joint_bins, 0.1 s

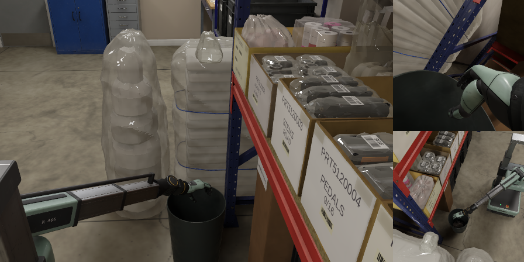R joints 43 68 183 172 -58 -18 66, 666 -627 444, 19 -34 -92, 45 -80 39, 59, tips 15 10 125, 21 85 126, 4 84 126, -13 85 121. Torso joints 358. Camera -704 -510 1550, 88 -6 -48, -7 -100 1

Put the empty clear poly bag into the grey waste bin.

127 131 123 124 104 128 150 208 128 125 128 128 131 128 128 130 128 128 131 128 128
